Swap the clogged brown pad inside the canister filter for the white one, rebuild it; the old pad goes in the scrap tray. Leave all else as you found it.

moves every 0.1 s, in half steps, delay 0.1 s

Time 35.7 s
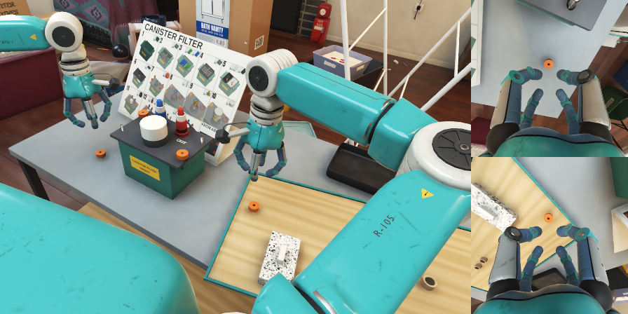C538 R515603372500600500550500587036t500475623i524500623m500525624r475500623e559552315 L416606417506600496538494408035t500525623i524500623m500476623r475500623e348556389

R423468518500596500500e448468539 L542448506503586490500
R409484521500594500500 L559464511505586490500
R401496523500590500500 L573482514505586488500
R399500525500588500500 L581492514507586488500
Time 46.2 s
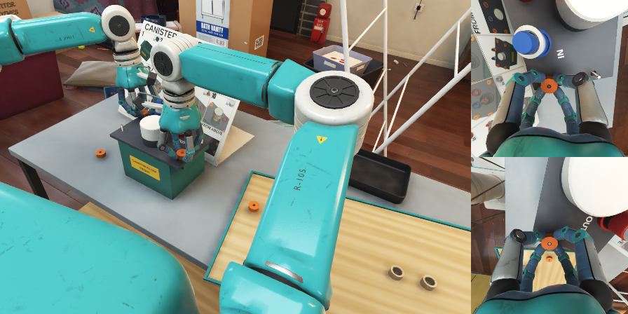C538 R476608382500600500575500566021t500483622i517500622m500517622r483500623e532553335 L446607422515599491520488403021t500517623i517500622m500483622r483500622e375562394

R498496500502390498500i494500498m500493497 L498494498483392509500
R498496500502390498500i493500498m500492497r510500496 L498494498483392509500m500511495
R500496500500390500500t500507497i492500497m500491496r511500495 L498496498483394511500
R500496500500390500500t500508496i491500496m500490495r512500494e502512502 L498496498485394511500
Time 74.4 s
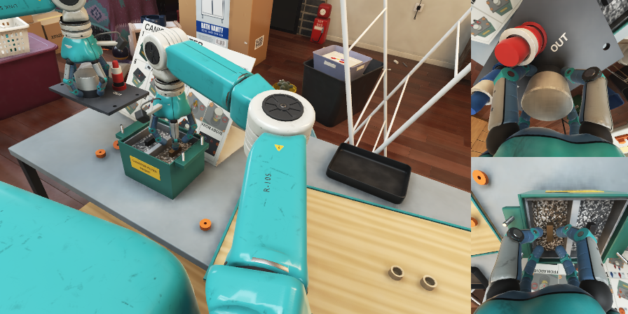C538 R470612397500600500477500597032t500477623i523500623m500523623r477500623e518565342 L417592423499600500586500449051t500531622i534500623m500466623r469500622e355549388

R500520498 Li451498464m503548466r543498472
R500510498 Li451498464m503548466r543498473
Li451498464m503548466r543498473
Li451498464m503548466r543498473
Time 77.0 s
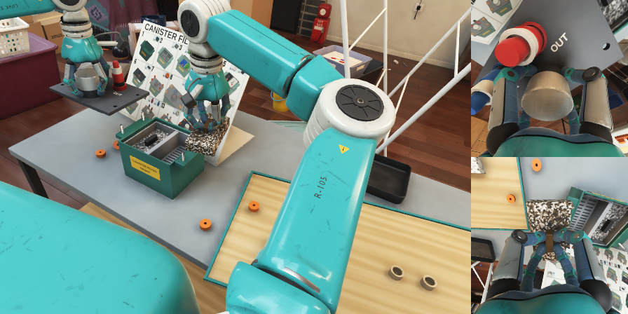C538 R496592384504600506448497585016t500485621i515500621m500515621r486500621e543554330 L416592423499600500586500449051t500531622i534500623m500466622r469500622e355549388

R611502446504462492500e592508429 Li451498463m504548465r542497474
R613504448504462492500 Li451498463m504549464r542497474
R613504456502462492500 Li451498463m504549464r542497475
R616506466503462490500 Li451498463m504548465r542497475
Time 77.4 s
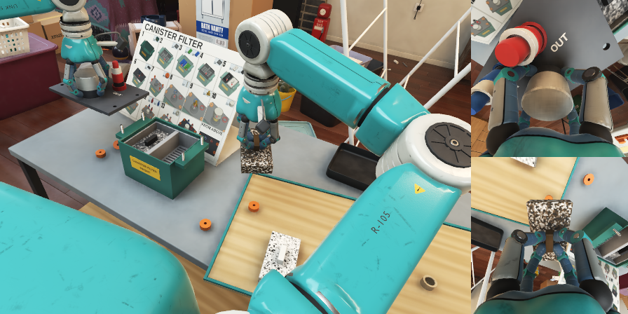C538 R521593373507599510425498567016t500485621i515500621m500515621r486500621e562557313 L416592423499600500586500449051t500531622i534500623m500466622r469500622e355549388

R617512478505460488500 Li451498463m504548465r542497475
R619516490505458488500 Li451497463m504548465r541497475
R618520508503458488500e529514451 Li451497463m504549464r541497475
R613524526503458488500e516510473 Li451497463m504549464r541497475
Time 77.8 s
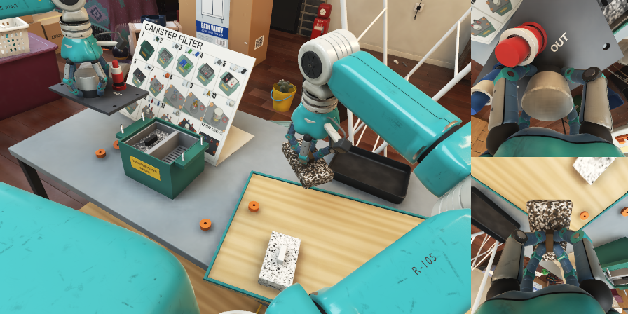C538 R548597372511598516409503540016t500485621i515500621m500515621r486500621e572560299 L417592423500600500586500449051t500531622i534500623m500466622r469500622e355549388

R608526542503460486500 Li451497463m504548465r541497475
R603530554503462486500 Li451497463m505548465r541497475
R599534563503462486500 Li451497463m505548465r541497475
R595536565503462486500 Li451497463m505549464r541497475
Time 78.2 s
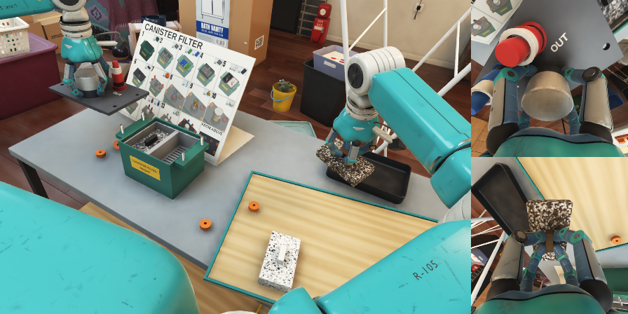C538 R571605384514597521401512512016t500485621i515500621m500515621r486500621e571565301 L417592423499600500586500449051t500531622i534500623m500466622r469500622e355549388

R589542563503464486500 Li451497463m505549464r541497475
R583556559501464486500 Li451497463m505548465r541497475
R567558550501468486500 Li451497463m505548465r541497475
R544546534503476490500 Li451497462m505548464r541497475
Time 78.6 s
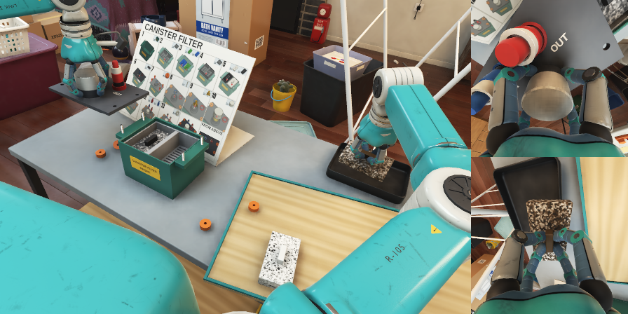C538 R590617396517595525403521486016t500485621i515500621m500515621r486500621e566571312 L417592423499600500586500449051t500531622i534500623m500466622r469500622e355549388

R523528517502486494500 Li451497462m505549464r541497475
R510512507502494496500 Li451497463m505548464r541496475
R502502502 Li452497464m505548465r541496475
Li452497464m505548465r541496476
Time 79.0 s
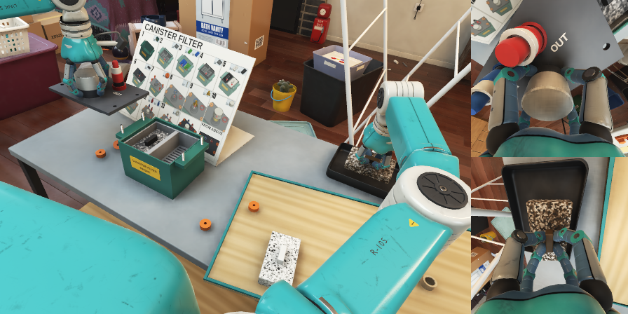C538 R593621399518595527405524479016t500485621i515500621m500515621r486500621e564574315 L416592423499600500586500449051t500531622i534500623m500466622r469500622e355549388

R498496500 Li451497464m505548465r541496476
Li451497463m505548464r541496476
Li451497463m505548464r541496476
Li451497464m505548465r541496476
Li451497463m505548465r541496476
R500504498 Li451497463m505548465r541496476
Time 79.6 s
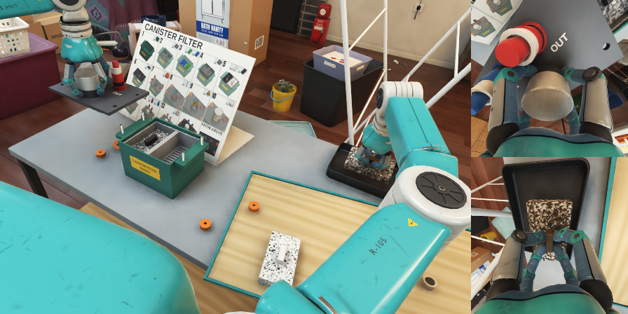C538 R593621399518595527405524480016t500485621i515500621m500515621r486500621e564574315 L416592423499600500586500449051t500531622i534500623m500466622r469500622e355549388

R500514498 Li451497464m505548465r540496477
R500524496 Lt501470485i451497464m505548465r540496477
R500528496 Li451497464m505548465r540496477
R500526498 Li451497463m505548464r540496476
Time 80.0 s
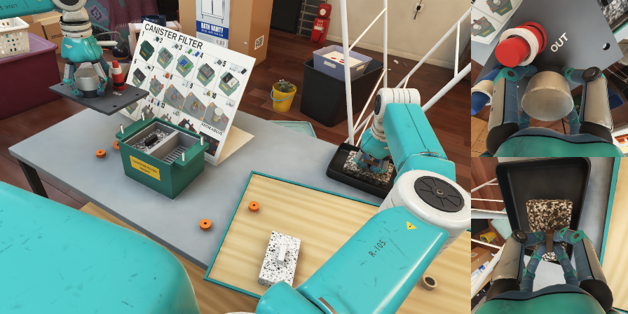C538 R594627399518595527405524480016t500485621i515500621m500515621r486500621e564577315 L417592423499600500586500449051t500531622i534500623m500466622r469500622e355549388

R500520498500500498500 Li451497463m505548464r540496476
R500512498 Li451497464m505548465r540496477
R500506498 Li451497464m505548465r540496477
Li451497463m505548465r540496477
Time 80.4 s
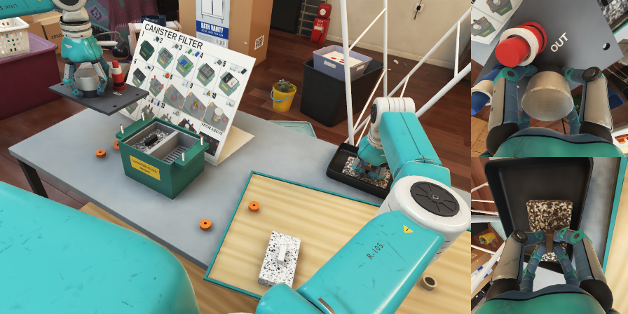C538 R594630399519594527405525480016t500485622i514500621m500514621r486500621e564578315 L416592423499600500586500449051t500531622i534500623m500466622r469500622e355549388

Li451497463m505548465r540496477
Lt501470485i451497463m505548465r540496477
Ri490500495m499489494r513500493 Lt501470485i451497464m505548465r540496477
R500496498 Lt501470485i451497464m505548465r540496477
Lt501470485i451497463m506548465r540496477
Lt501470485i451497463m506548465r540496477
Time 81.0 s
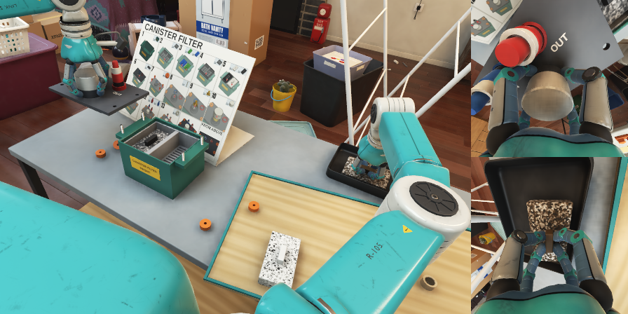C538 R594630399519595527405525480016t500485622i515500621m500515621r486500621e563578315 L416592423499600500586500449051t500531622i534500623m500466622r469500622e355549388

Lt501470485i451497463m506548465r540496477
Rt500506497i492500496m499490495r511500494 Lt501470485i451497463m506548465r540496477
Rt500503499i496500499m500496499r505500498 Lt501470485i451497463m506548464r540496477
Rt500499500i501500500m500501500r499500500 Lt501470485i451497463m506548464r540496477
Rt500498500i502500500m500502500r498500500 Lt501470485i451497463m506548465r540496477
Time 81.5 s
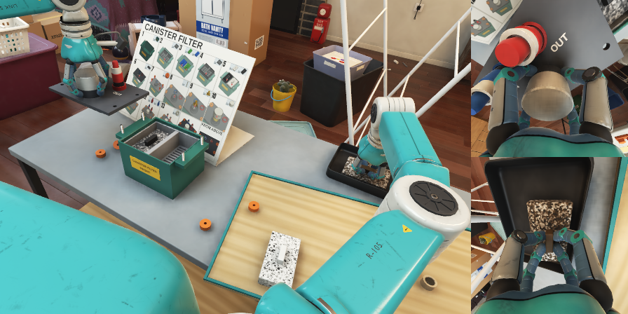C538 R594630399519594527405525480018t500484622i515500621m500515622r485500622e563578315 L416592423499600500586500449051t500531622i534500623m500466622r469500622e355549388

Rt500497500i503500500m500503500r497500500 Lt501470485i451497463m506548465r540496477
Rt500496500i504500500m500504500r496500500 Lt501470485i451497463m506548465r539496477
Rt500493501i507500501m500507501r493500501 Lt501470485i451497463m506548464r539496477
Rm500507501r493500501 Lt501470485i451497463m506548464r539496477
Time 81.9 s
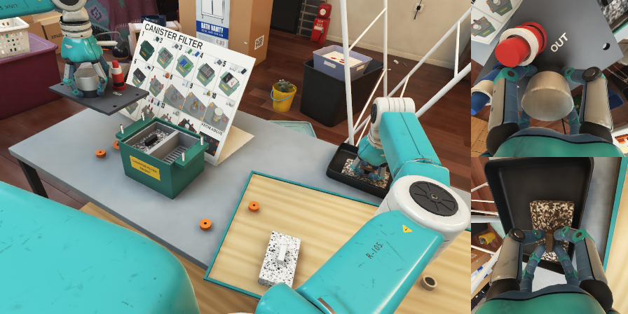C538 R594630399519595527405525480027t500479622i520500622m500520622r480500622e563578315 L416592423499600500586500449051t500531622i534500623m500466622r469500622e355549388

Ri505500501m500505501r495500501 Lt501470485i451497463m506548465r539496478
Rt500498500i503500501 Lt501470485i451497463m506548465r539495478
Rt500499500 Lt501470485i451497463m506548465r539495478
Lt501470485i451497463m506548465r539495478
Lt501470485i451497463m506548465r539495478
R496484494 Lt501470485i451497463m506548464r539495478
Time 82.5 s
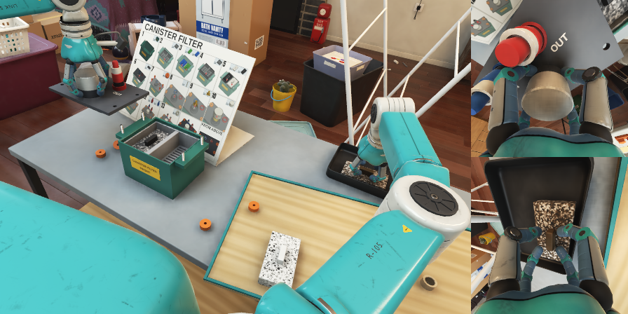C538 R594630399519594527405525480036t500475623i525500623m500524623r476500623e563578315 L416592423499600500586500449051t500531622i534500623m500466622r469500622e355549388

R493468490 Lt501470485i451497463m506548464r539495478
R485446479500504502500 Lt501470485i451496463m506548465r539495478
R476430471500510504500 Lt501470485i451496463m506548465r539495478
R455430451499524510500 Lt501470485i451496463m506548465r539495478
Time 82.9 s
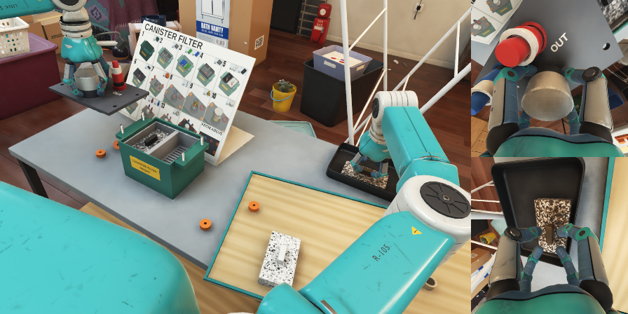C538 R592622396519595526405524482036t500475623i525500623m500524623r475500623e567573310 L417592423499600500586500449051t500531622i534500623m500466622r469500622e355549388

R432442432499540518500 Li451496463m506548464r539495478
R420462420497548520500 Li451496463m506548464r539495478
R414480415497552520500e527480441 Lt501470486i451496463m506548465r539495479
R411492413495552520500 Lt501471486i451496463m506548465r539495479
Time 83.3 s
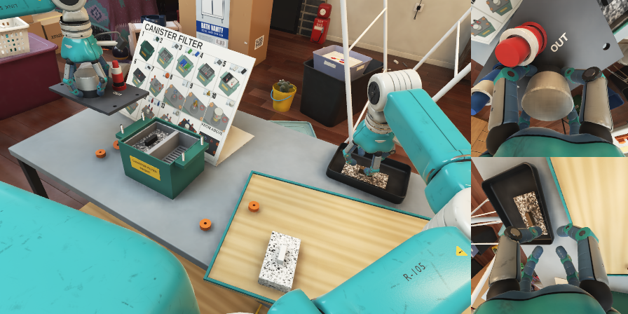C538 R576611382515597521401513512036t500475623i525500623m500524623r475500623e574568297 L417592423499600500586500449051t500531622i534500623m500466622r469500622e355549388

R409498411493552518500 L498494496502500498500t501470486i451496463m506548465r539495479
R409498411493552518500 Lt501470485i451496462m506548464r539495478
R411498413493552516500 L500494498t501470485i451496462m506548464r539495478
R411500413493552516500 Lt501470485i451496463m506548464r539495478
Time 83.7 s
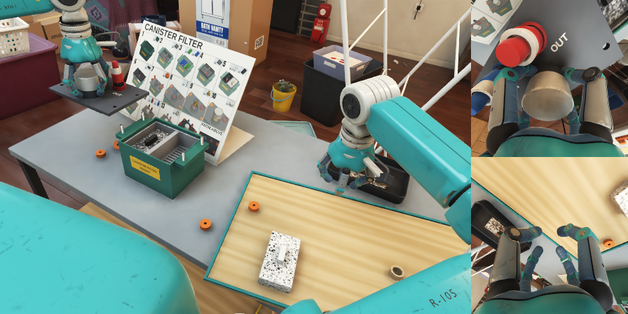C538 R557611362509599513413502549036t500475623i525500623m500524623r475500623e577566287 L416592423500600500586500449051t500531622i534500623m500466622r469500622e354549388

R409500413491552514500 Lt501470486i452496464m506548465r539495479
R411510413489554513500 Lt501470486i452496464m507548465r539495479
R414522417489554513500e503496486 L498492498t501470486i451496463m506548465r539495479
R433528436491544510500 Lt501470486i451496463m506548465r539495479
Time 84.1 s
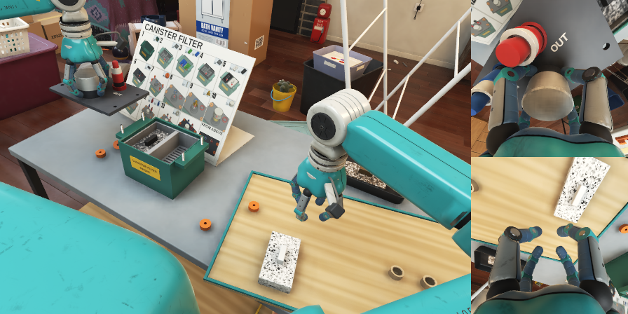C538 R537613343504600504439499579036t500475623i525500623m500524623r475500623e578565282 L417592423500600500586500449051t500531622i534500623m500467622r469500622e355549388

R456526458494530506500 Li451496463m507548465r539495479
R477518477496516504500 Lt501470485i452496463m507548464r539495478
R491508489498506502500 Li452496463m507548465r538495479
R494500496500502502500 Lt501471486i451496463m507548465r538495479
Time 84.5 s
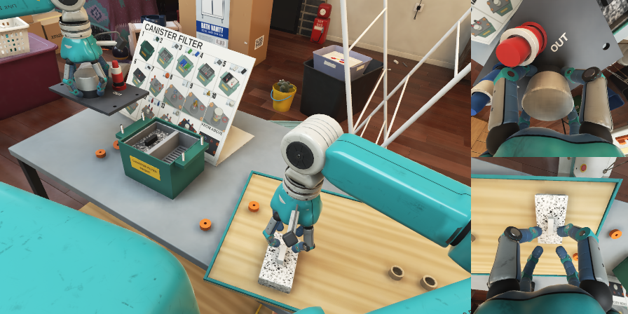C538 R529618336501600500456500590036t500475623i525500623m500524623r475500623e578566282 L417592423500600500586500449051t500531622i534500622m500467622r469500622e355549388

Lt501471486i452496464m507548465r538495479
Lt501471486i452496464m507548465r538495479
R500498498 Lt501471485i452496463m507548464r538495479
Rt500501500i499500500m500499500r501500500 Lt501471485i452496463m507548464r538495479
R500506498t500503499i496500499m500496499r504500499 Lt501471486i452496464m507548465r538495479
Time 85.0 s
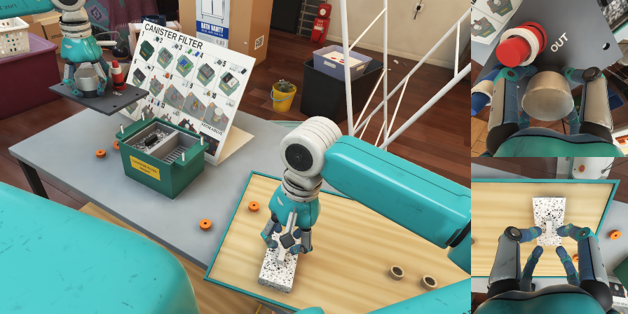C538 R529618335500600500456500590036t500475623i525500623m500524623r475500623e578566282 L416592423500600500586500449051t500531622i534500622m500467622r469500622e355549388

R500518498t500501500i499500500m500500501r501500500 Lt501471486i452496464m507548465r538495479
R498530498t500502499i496500499m500497499r504500499 Lt501471486i452496464m507548465r538495479
R498538498t500500501i501500501m500501501r499500501 Li452496463m507548464r538495479
R500536496t500502500i496500499m500495499r504500499 Li452496463m507548464r538495479
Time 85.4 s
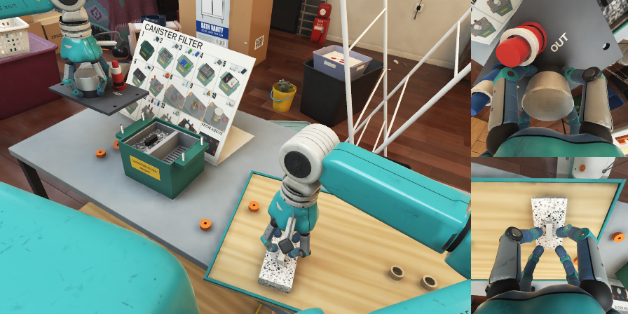C538 R528624335500600500456500590031t500477622i522500622m500522622r478500622e579570283 L416592423500600500586500449051t500531622i534500622m500467622r469500622e355549388

R500526498t500499501i501500501m500501501r498500501 Lt501471486i452496464m507548465r538495480
R500518498 Lt501471486i452496464m507548465r538495479
R500512498 Lt501471486i452496464m507548465r538494480
Rr499500500 Lt501471486i452496464m507548465r538494480
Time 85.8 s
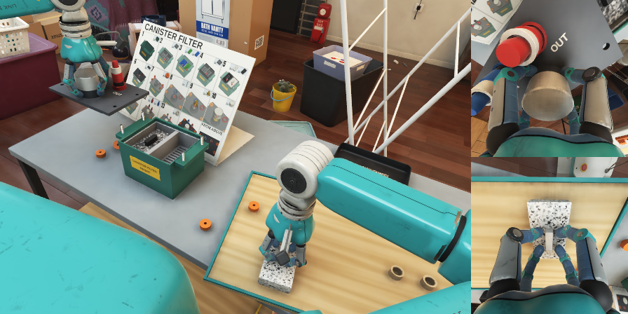C538 R529630335500600500456500590032t500477623i522500623m500522623r477500623e579572283 L416592423500600500586500449051t500531622i534500622m500467622r469500622e355549388

Ri501500500 Lt501471486i452496464m507548465r538494480
R498498498 Lt501471486i452496464m507548465r538494480
Lt501471486i452496463m507548465r538494480
Lt501471486i452496463m507548465r538494480
R500496498 Lt501471486i452496464m507548465r538494480
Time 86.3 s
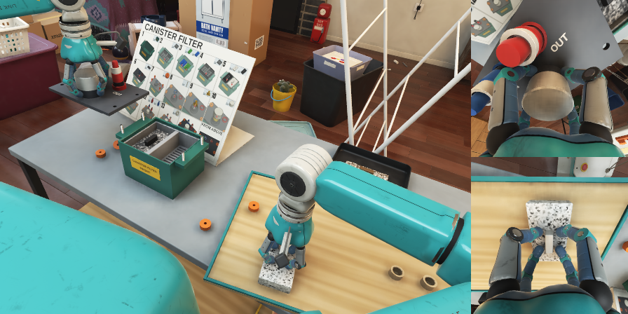C538 R529630335500600500456500590033t500477623i523500623m500523623r477500623e579572283 L416592423500600500586500449051t500531622i534500622m500467622r469500622e355549388

Rt500507500i493500500m500493500r507500500 Lt501471486i452496464m507548465r538494480
Ri494500500m500494500r506500500 Lt501471486i452496464m507548465r538494480
Rt500505498i492500497m500492497r507500497 Lt501471486i452496463m507548465r538494480
Rt500505500i495500500m500495500r505500500 Lt501471486i452496463m507548465r538494480
Rt500504500i496500500m500495500 Lt501471486i452496464m507548465r538494480
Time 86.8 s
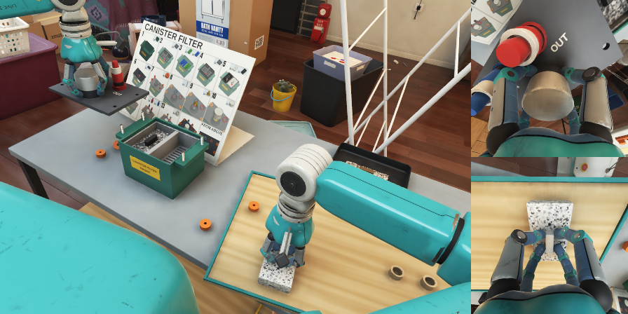C538 R529630335500600500456500590020t500483623i517500622m500517622r483500622e579572283 L416592423500600500586500449051t500531622i533500622m500467622r469500622e355549388

Rt500502499i497500499m500497499r503500499 Lt501471486i452496464m507548465r537494480
Rt500506496i490500494m500490494r510500494 Lt501471486i452496464m507548465r537494480
Rt500510494i485500491m500485491r515500491 Lt501471486i452496463m507548465r537494480
R498492500r514500492 Lt501471486i452496463m507548465r537494480
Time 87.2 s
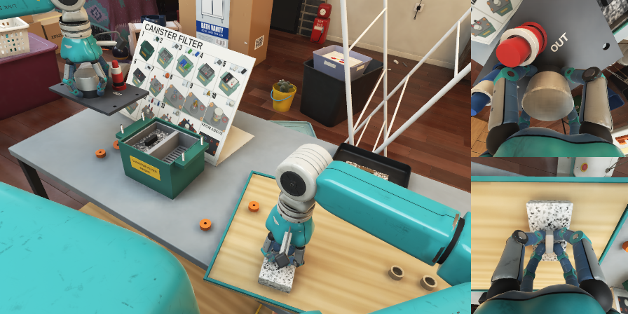C538 R529630335500600500456500590016t500485622i515500622m500515622r485500622e579572283 L416592423500600500586500449051t500531622i534500622m500467622r469500622e355549388

R496478502500502500500i487500493m500487493r513500493 Lt501471486i452496463m507548465r537494480
R494456504t500508496 Lt501471486i452496464m507548465r537494480
R490434507500504500500 Lt501471486i452496464m508548465r537494480
R485414513500504500500i488500494 Lt501471486i452496463m508548465r537494480
